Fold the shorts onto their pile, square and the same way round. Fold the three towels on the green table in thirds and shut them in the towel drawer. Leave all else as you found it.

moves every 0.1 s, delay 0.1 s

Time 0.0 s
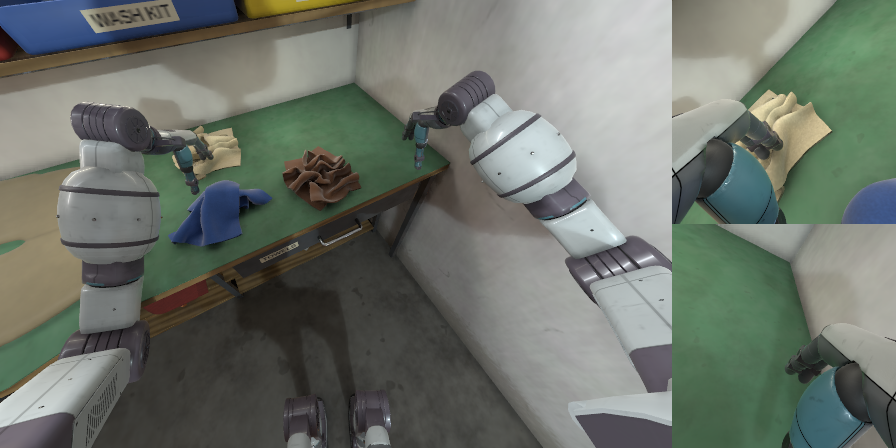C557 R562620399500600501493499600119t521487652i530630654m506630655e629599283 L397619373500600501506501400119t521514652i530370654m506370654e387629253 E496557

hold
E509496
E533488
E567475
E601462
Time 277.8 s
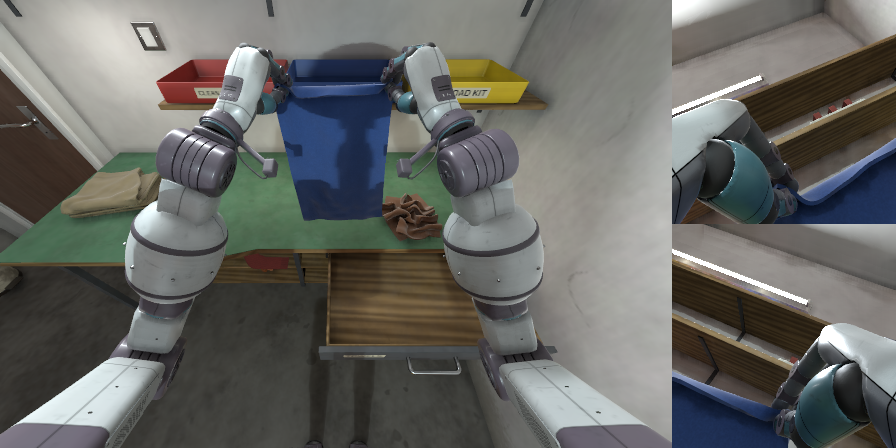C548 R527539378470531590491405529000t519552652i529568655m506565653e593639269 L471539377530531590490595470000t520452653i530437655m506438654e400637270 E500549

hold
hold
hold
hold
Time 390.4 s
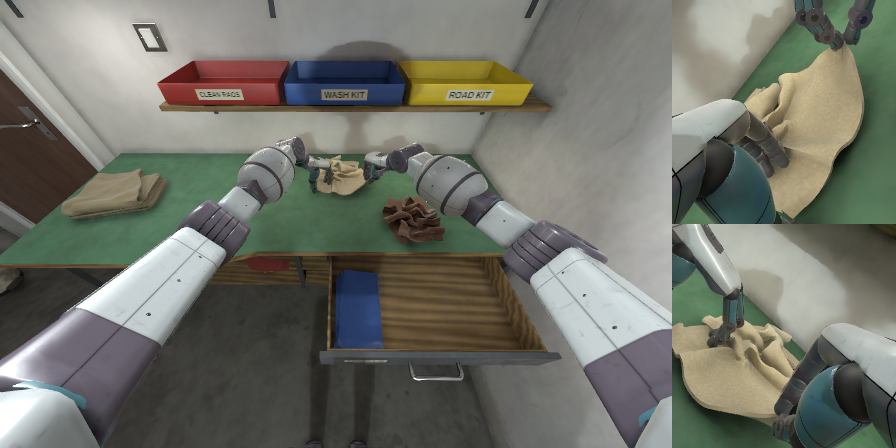C548 R533648443489597522457476587000t520548652i526568653m505568654e604595308 L483661448502600503433503426063t521484653i530400655m506401654e434594322 E500549

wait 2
L500505500t501496500i500504500m500502501
L501505501t501493500i500507500m500506501
L502505501t501489500i500510500m500509501
L502505501t500488500i500512500m500512500
L501506501t500489500i500513500m500513500
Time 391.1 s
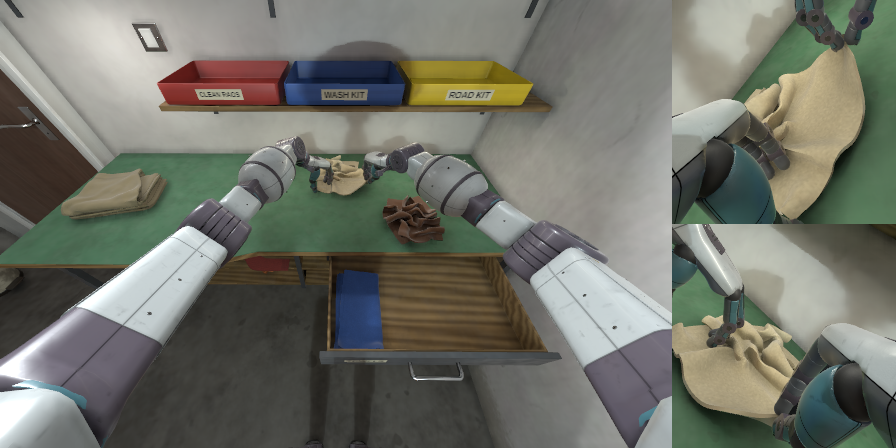C548 R533648443489597522457476587000t520548652i526568653m505568654e604595308 L483660449502600503433503426056t521481654i530405655m505404655e435594322 E500549

L500506501t500489500i500506500m501500500
L500506501t500496499i500507499
L500506501t500495499
L501505501t500494498i500507498m500504499
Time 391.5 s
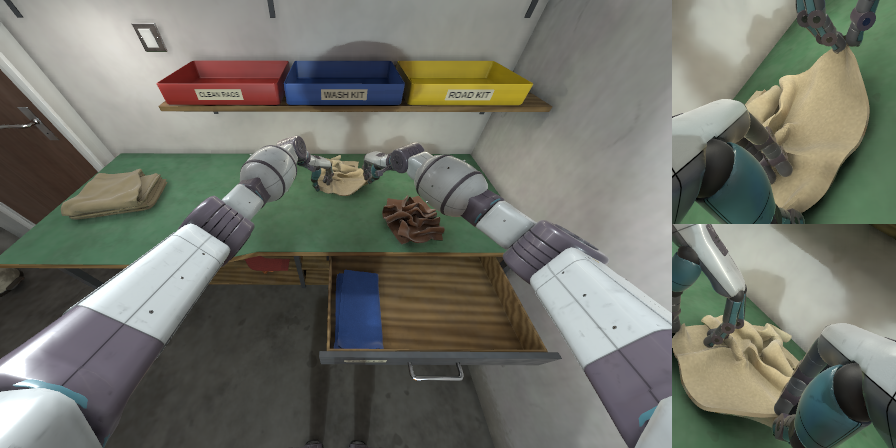C548 R533648443489597522457476587000t520548652i526568653m505568654e604595308 L484660450502600503433503426040t521471654i530413655m506410655e436592323 E500549

L501505502500500500500t501482496i500514497m500508499
L501505502t503472492i499521494m500512497
L500505501t503473491i499521494m500511497
Lt502484495
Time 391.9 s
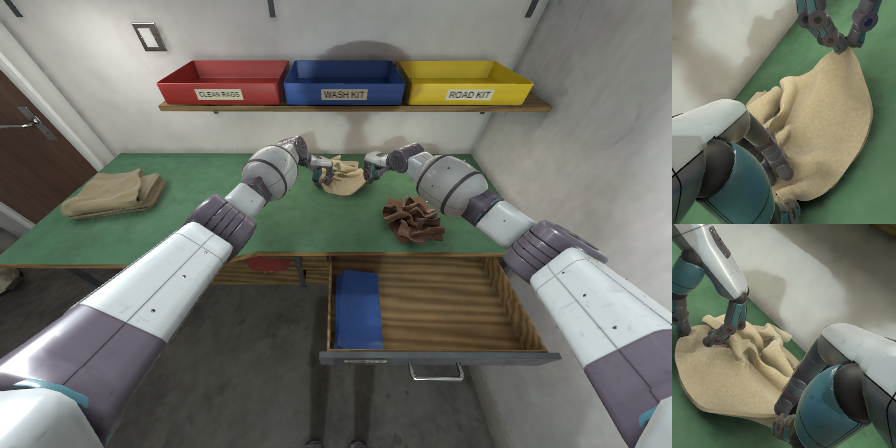C548 R533648443489597522457476587000t520548652i526568653m505568654e604595308 L485661450502600503433504426016t522455650i530423653m506416653e438592323 E500549

Lt501495499i500507499m500505500
L498504499t500500501i500504500m500501501
Lt500503502i500503501
Lt499505502i500502500m500501501
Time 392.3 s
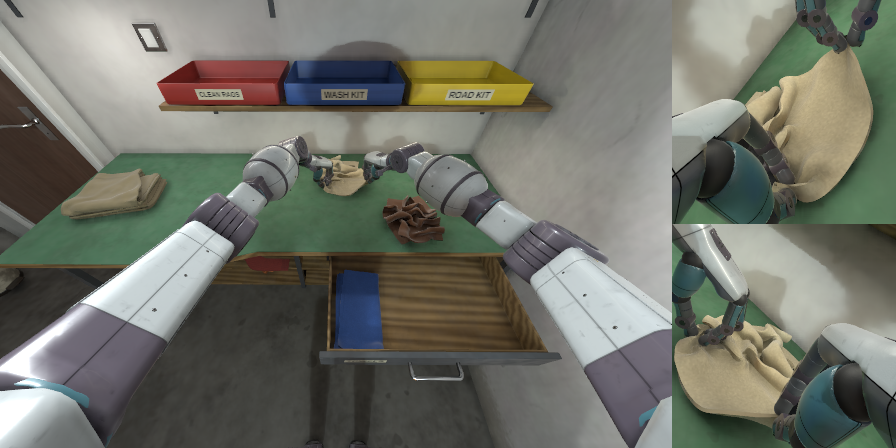C548 R533648443489597522457476587000t520548652i526568653m505568654e604595308 L485661451502600504433504426006t523450649i529428653m506422652e439591324 E500549

Lt499505502i500501500
Lt499505502i501500500
Lt499504502i501499501m500500501
Lt500503501
Lt500503501i500499501
L498505499500500500500t500496499i500504499m500503500
L498505499501500498500t502484494i500511496m500507498
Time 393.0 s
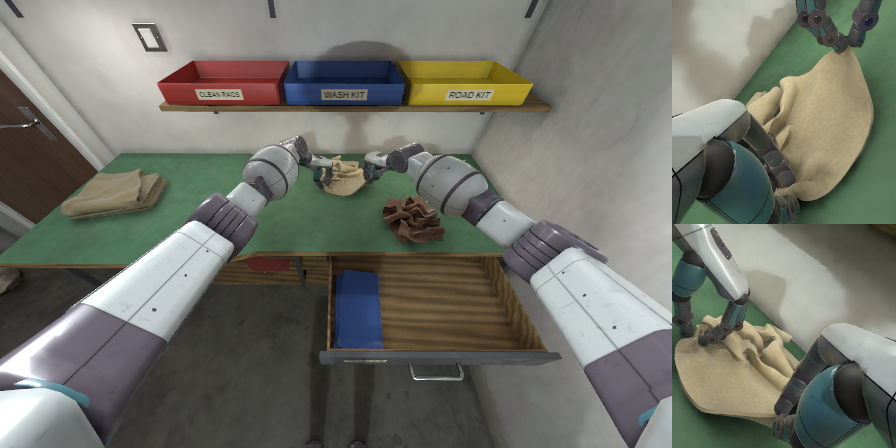C548 R533648443489597522457476587000t520548652i526568653m505568654e604595308 L485661451502600504433504426012t522457652i530428654m506422654e439591324 E500549

L498506499501500498500t503473489i499518493m500511496
Lt503475489i499518493
hold
Lt503476490i500518493m501506498
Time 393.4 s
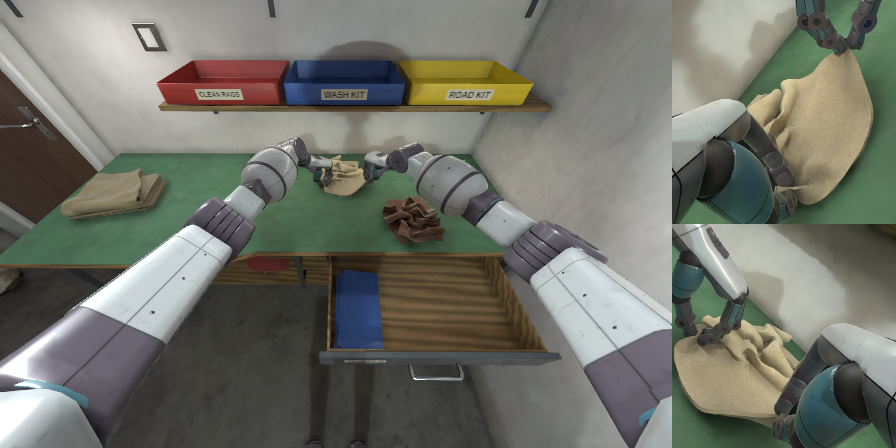C548 R533648443489597522457476587000t520548652i526568653m505568654e604595308 L486661451504600505433507426002t522451651i529431653m506429652e437593322 E500549

Lt503475489i500519492
Lm500506498
L498506499t503474489i499520492m500506498
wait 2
L498506500t504473489i500521492m500506498
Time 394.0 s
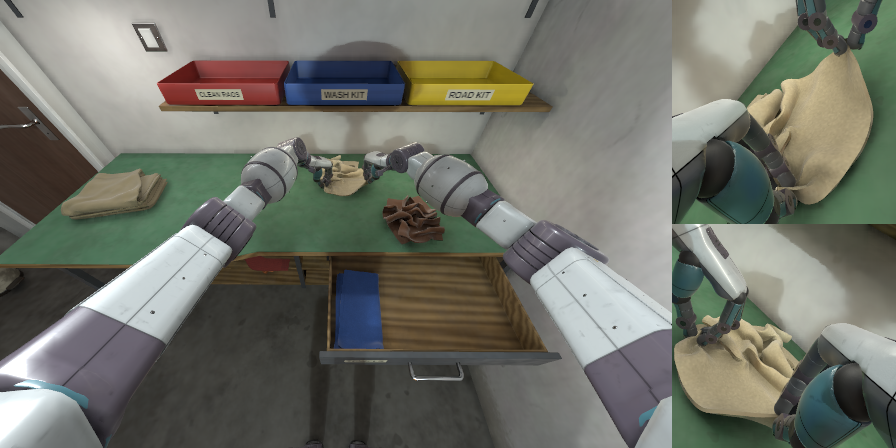C548 R533648443489597522457476587000t520548652i526568653m505568654e604595308 L485661451505600505433507426000t522451651i529430654m506430652e437593323 E500549

hold
R500501501 Li501521491m500507497
Lt504472488i501522491m501507497
Lt504471488
Lm501507497
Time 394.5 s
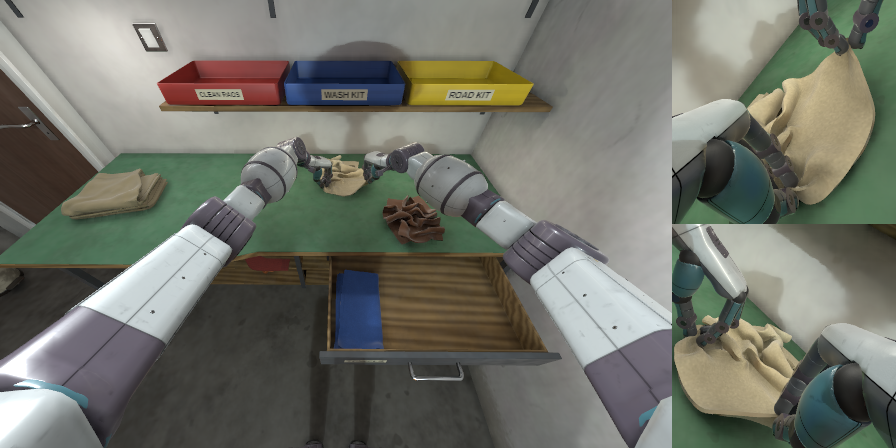C548 R534648443489597522457476587000t520548652i526568653m505568654e604595308 L485661451505600505433507426000t524451652i533431654m506432652e437593323 E500549

hold
Lt501471487m500507497
L500506499
L499502498i494522490m500507497
L499497497t501470487
L498492497500499500500i497523490
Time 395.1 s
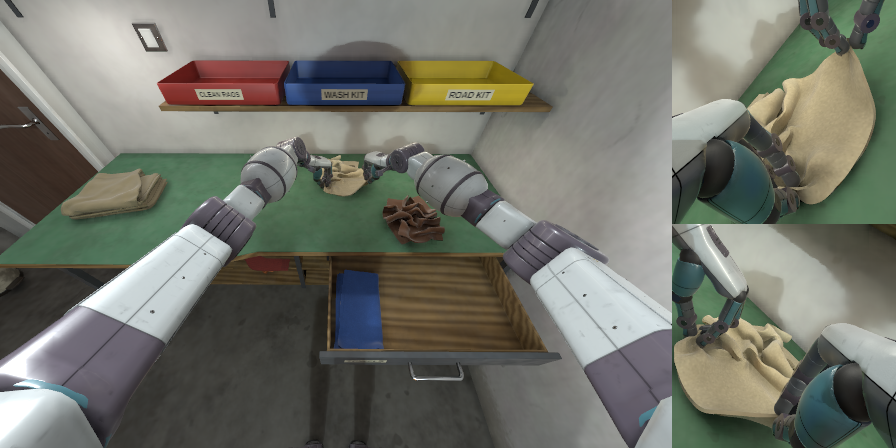C548 R533648443489597522457476587000t520548652i526568653m505568654e604595308 L485660451504600505433507426000t523451652i532431655m506433652e437593322 E500549

L498486498501499499500
L497485496502498498500i504524490
L498486495504498497500m501506497
L498490493504497496500i502525490
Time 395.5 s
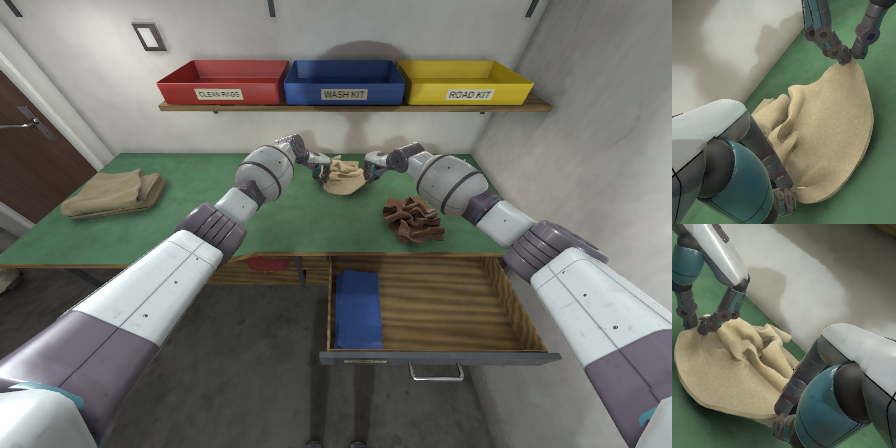C548 R533648443489597522457476587000t520548652i526568653m505568654e604595308 L484655449505600507434509425000t521451652i527430655m506433652e431596320 E500549

L498490493504497496500i494524490m500506498
L498492492503498496500t502471487
L500493493503498497500i501525489
L499496494503498498500t505469486m501506498
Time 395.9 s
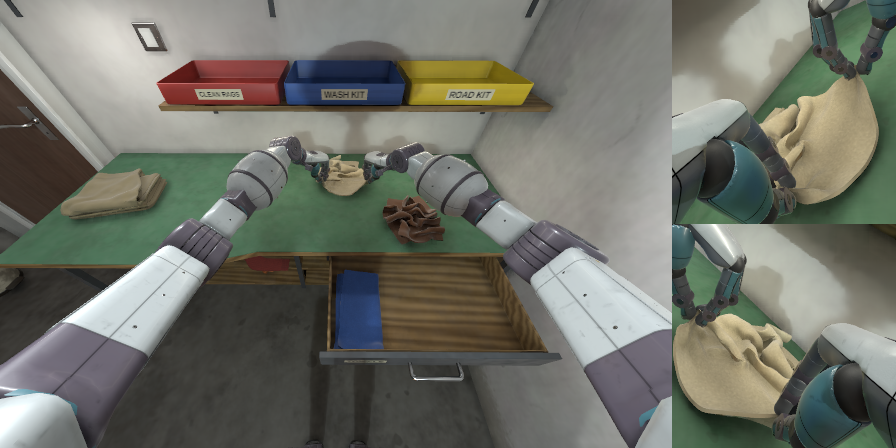C548 R534648443489597522457476587000t520548652i526568653m505568654e604595308 L484651446510599513438516424000t521450652i529431655m506435652e422603315 E500549

L500497496502499498500i499525489
hold
L500500500
hold
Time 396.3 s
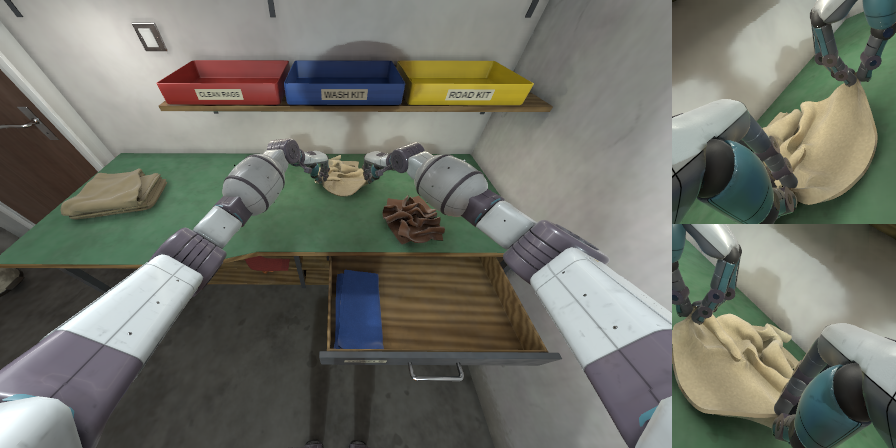C548 R534648443489597522457476587000t520548652i526568653m505568654e604595308 L484649445512598516440520423000t521450652i530431655m506435652e419606312 E500549

Lm500506497
R500500499 L500500499
R499496495501500501500 L498495494501499499500
R499491490503501501500 L495490489503498498500
R497484484504502502500 L492483483505498496500
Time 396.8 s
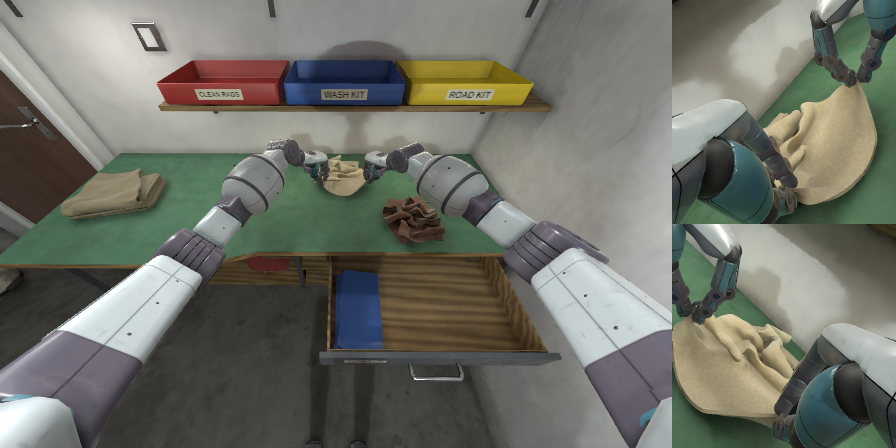C548 R533647442488597522457475587000t520548652i526568653m505568654e605595307 L484648444513598517440521423000t521450652i530431655m506435652e418606311 E500549

R496480481505502502500 L491479478506498495500
R497478480506501502500 L490476477507497495500
R497479479506501503500 L492477477506497495500
R497478480506502503500 L493477478506497495500
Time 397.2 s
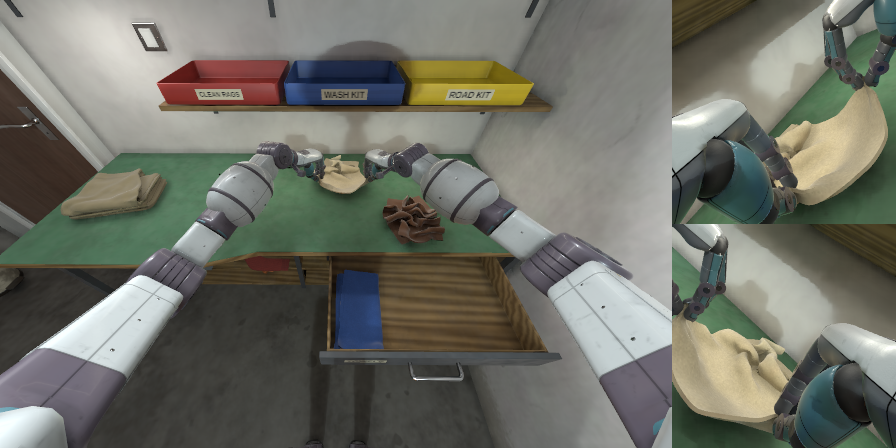C548 R532639435487595530460468586000t520548652i525568653m505568654e613598301 L480640436518595526445531423000t521450652i530431655m506435652e407613302 E500549

R498478480506502503500 L493476479506497495500e478511478
R497476480506501503500 L494475479507497495500e480510479
R498475480507501503500 L494475479507496496500
R497474480507501503500 L495475479506496496500
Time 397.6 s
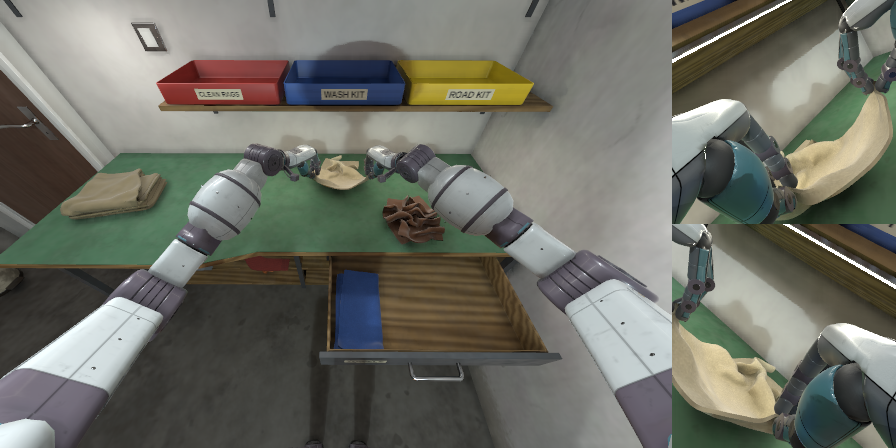C548 R531629427484591539464458583000t520548652i525568654m505569654e619601293 L477629427523591536451542424000t521450652i530431656m505435652e397618292 E500549

R498475480507501503500 L495474480506497496500
R498474481507501503500 L496474480507497496500
R498475480507501503500e510506485 L496475480507497496500m501507497
R498474480507501503500 L496474481506497496500
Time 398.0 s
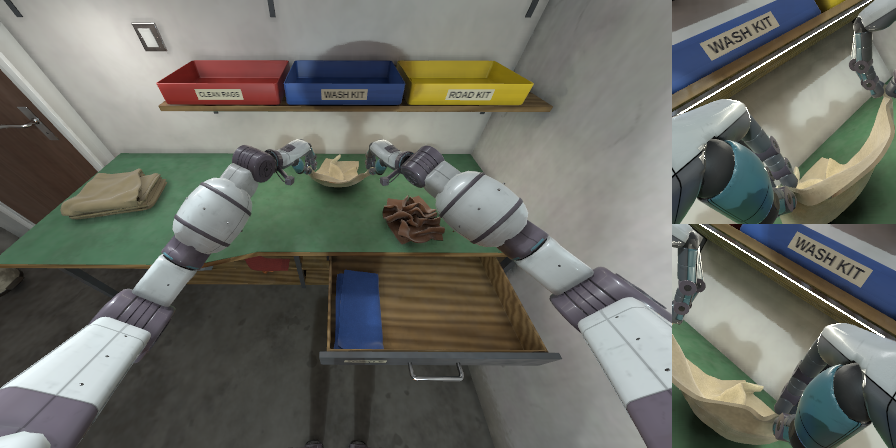C548 R530618419480585548467448579000t520548652i525568654m505569654e623605286 L475618419526585546458552426000t521450652i530431656m505435652e393623284 E500549

R499473481507501503500 L496473482507497496500i498526489
R498474482507500503500 L497474481507497496500
R498474482508500503500 L498474481507497497500
R499474482508501503500 L498473482507497497500
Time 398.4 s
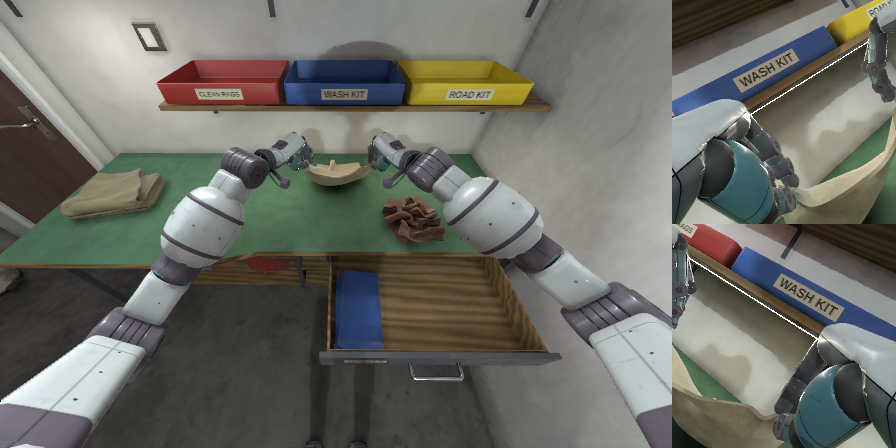C548 R529606411477579557471438573000t520548652i525568654m505569654e627607279 L474606411528579555464562430000t522450652i533432656m506434653e391628276 E500549

R499474482508501503500 L498475482507498497500
R499475484507501503500 L498476484507498497500
R499479486506500503500 L498479487506498497500
R500485490504500502500 L499484490505499498500
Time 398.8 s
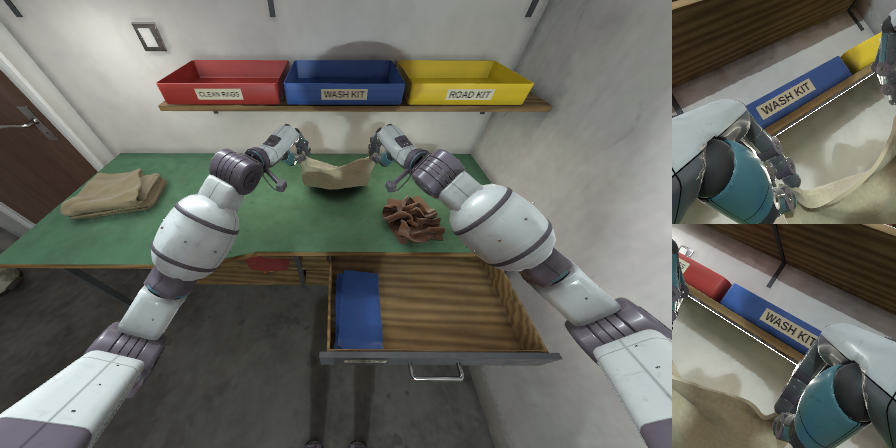C548 R529594404475571566475429566000t519549652i525569654m505569654e628612274 L472594403530571564470570436000t522449652i534432656m506434653e391632271 E500549

R500490494503500501500 L499489493503499498500
R500495497 L500494497
hold
hold
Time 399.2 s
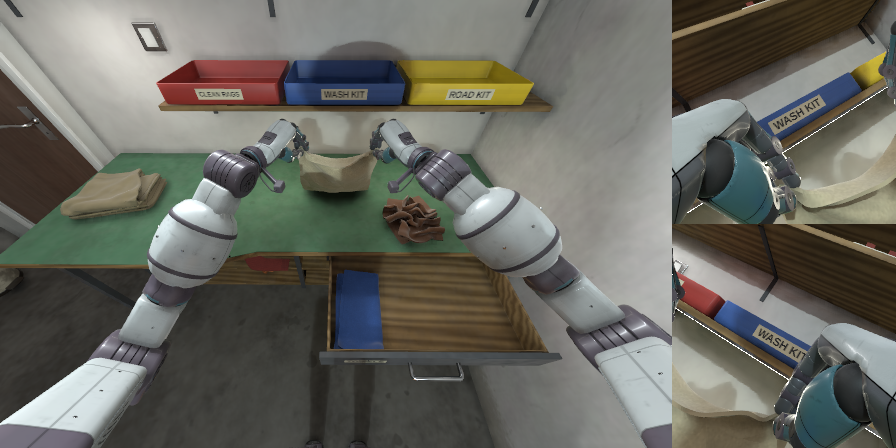C548 R529589400473567569476426563000t519549652i525569654m505569654e628613272 L472589400531567568473574439000t522449652i534432656m506434653e393634269 E500549

R500500500
hold
hold
hold
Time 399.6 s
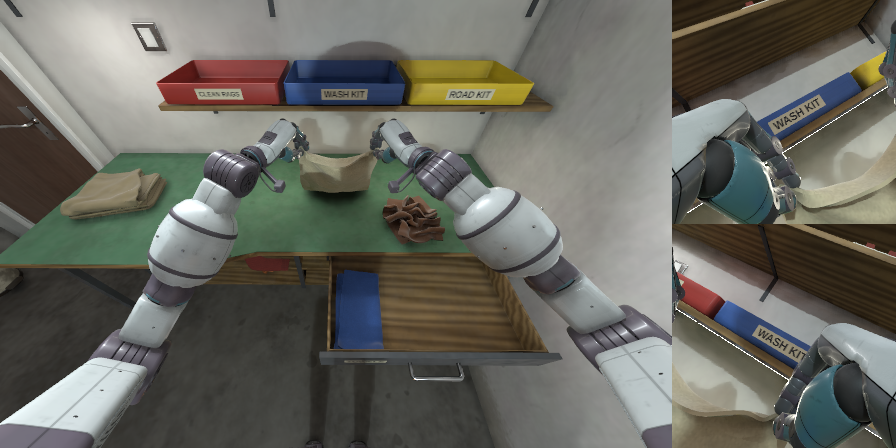C548 R529589400473567569476426563000t519549652i525569654m505569654e628613272 L472589400531567568473574439000t522449652i534432656m506434653e393634269 E500549

hold
hold
hold
hold
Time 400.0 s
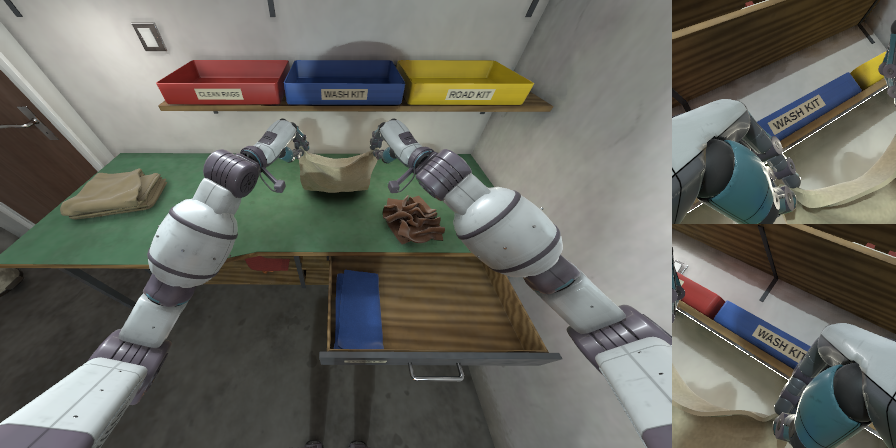C548 R529589400473567569476426563000t519549652i525569654m505569654e628613272 L472589400531567568473574439000t522449652i534432656m506434653e393634269 E500549

R500499499 L500499499501500500500
R500494496502501501500e501500498 L499494496502499500500
R500488493504501501500e501502496 L499489492503499499500
R500482488505501501500e500505493 L499482488505499498500
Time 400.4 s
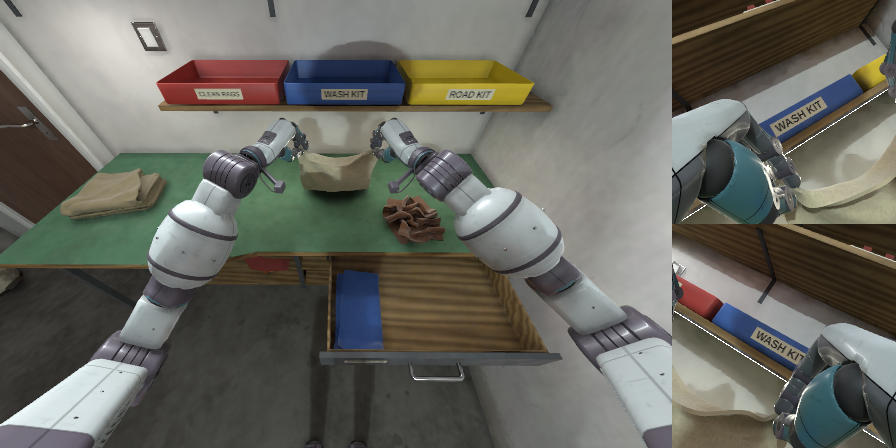C548 R529587399473566570477425561000t519549652i525569654m505569654e629613271 L472587399530566569474575440000t522449652i534432656m506434653e393634268 E500549

R500478485506501502500m501489495 L499477485506498498500
R500474484507500503500 L498474484507498498500
R500475485507500503500 L499475484507498498500
R501475486507501502500 L499475485507498497500
